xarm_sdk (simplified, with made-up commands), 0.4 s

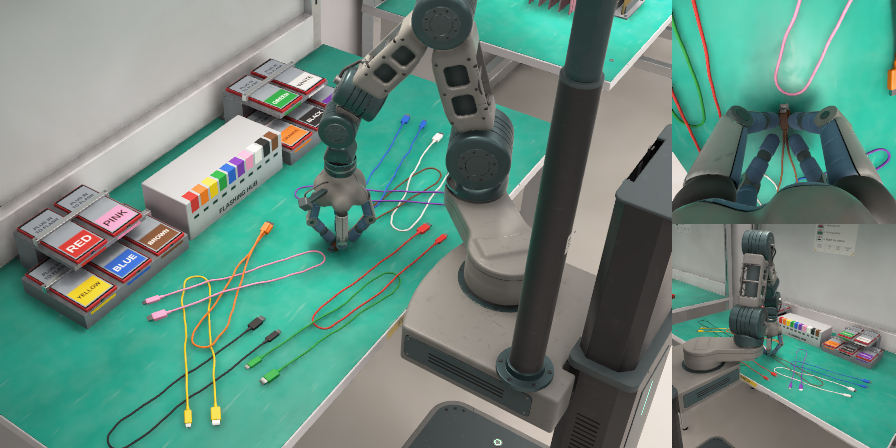R 412 -12 27, 0 0 -100, 62 -79 0, 25, tips 0 -22 158, 21 0 157, 0 23 157, -22 0 157. Base. Camera -368 1107 1201, 44 -62 -64, -82 -58 0
arm.set_servo_cartesian([411.6, -12.4, 27.4, 179.9, 0.3, 38.2])
arm.set_gripper_position(134)
arm.move_thumb(0.0, -21.6, 157.6)
arm.move_index(20.9, 0.0, 157.2)
arm.move_middle(0.0, 22.6, 156.9)
arm.move_ring(-22.4, 0.0, 157.2)
base.move(0.0, 0.0, 0.0)

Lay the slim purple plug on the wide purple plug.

arm.set_servo_cartesian([409.6, -26.7, 52.9, 179.9, -0.2, 38.7])
arm.set_gripper_position(140)
arm.move_thumb(0.0, -22.5, 157.9)
arm.move_index(22.3, 0.0, 157.4)
arm.move_middle(0.0, 22.9, 158.0)
arm.move_ring(-22.0, 0.0, 157.3)
base.move(0.1, 0.0, 0.0)
